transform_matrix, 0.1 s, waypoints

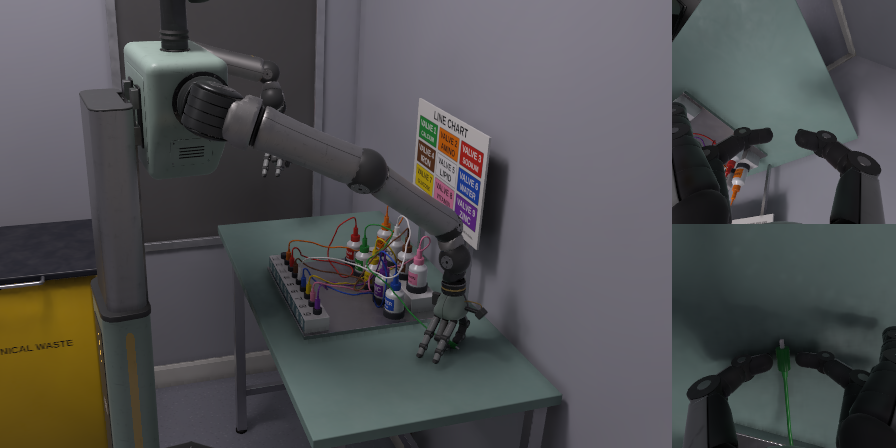R 617 -400 2, 0 -10 -99, -91 -41 5, 23, tips 0 -21 129, 23 103 129, 0 20 131, -23 103 129. L 494 439 218, 13 -15 -98, 72 70 -1, 22, tips 0 21 129, 23 -102 129, 0 -19 131, -23 -100 131. Base. Camera -333 -1719 993, 39 83 -39, 91 -41 3
right matrix: 0.408 -0.913 -0.003 0.617 -0.908 -0.405 -0.105 -0.400 0.095 0.045 -0.994 0.002; gripper: 0.023; thumb: 0.000 -0.021 0.129; index: 0.023 0.103 0.129; middle: 0.000 0.020 0.131; ring: -0.023 0.103 0.129
left matrix: -0.686 0.716 0.129 0.494 0.701 0.698 -0.147 0.439 -0.196 -0.010 -0.981 0.218; gripper: 0.022; thumb: 0.000 0.021 0.129; index: 0.023 -0.102 0.129; middle: 0.000 -0.019 0.131; ring: -0.023 -0.100 0.131
base: 0.000 0.000 0.000

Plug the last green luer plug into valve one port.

right matrix: 0.398 -0.917 -0.005 0.617 -0.912 -0.395 -0.112 -0.399 0.100 0.049 -0.994 0.003; gripper: 0.022; thumb: 0.000 -0.020 0.129; ring: -0.023 0.104 0.129
left matrix: -0.685 0.716 0.136 0.494 0.699 0.698 -0.153 0.439 -0.204 -0.010 -0.979 0.218; index: 0.023 -0.102 0.130; ring: -0.023 -0.103 0.129
